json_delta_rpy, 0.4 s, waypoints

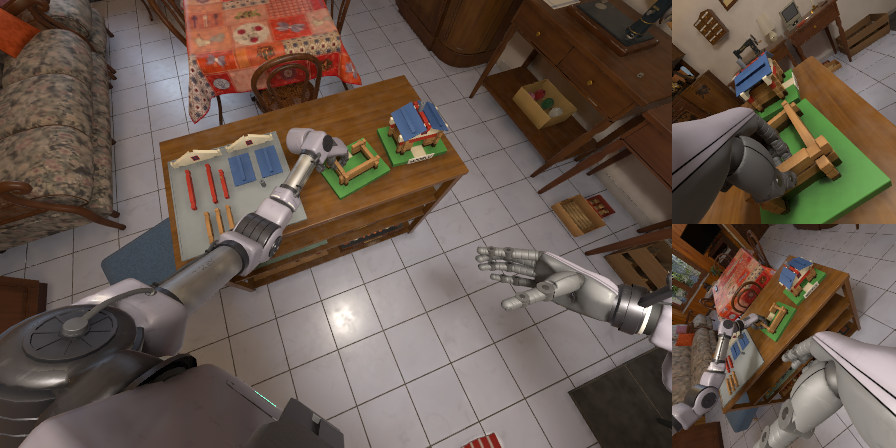R 399 -174 427, -50 80 -33, 77 24 -59, 96, tips 15 -12 123, 26 105 124, 5 106 125, -16 106 122, -40 102 103. L 669 283 87, 6 -3 -100, -88 48 -7, 8, tips 15 -35 124, 21 -58 125, 5 -58 125, -12 -42 56, -28 -40 51. Base. Head 30 69. Camera 209 28 837, 31 18 -93, 50 -87 0

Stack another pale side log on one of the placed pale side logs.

{"right": {"position": {"x": 0.1, "y": 0.2, "z": -0.2}, "thumb": {"thumb_x": -0.1, "thumb_y": 0.1, "thumb_z": 0.0}, "ring": {"ring_x": 0.0, "ring_y": -0.1, "ring_z": 0.0}}, "left": {"position": {"x": 0.8, "y": 0.3, "z": -5.1}, "rotation": {"roll": -0.2, "pitch": -0.2, "yaw": 0.0}, "grip": 0.00, "thumb": {"thumb_x": 3.2, "thumb_y": -26.5, "thumb_z": -11.3}, "index": {"index_x": -1.0, "index_y": 14.0, "index_z": -5.9}, "middle": {"middle_x": 0.0, "middle_y": 11.8, "middle_z": -5.4}, "ring": {"ring_x": 0.1, "ring_y": 0.0, "ring_z": -0.1}, "little": {"little_x": 0.2, "little_y": -0.1, "little_z": -0.1}}, "base": {"forward": 0.1, "left": 0.1, "turn_left": 0.0}}
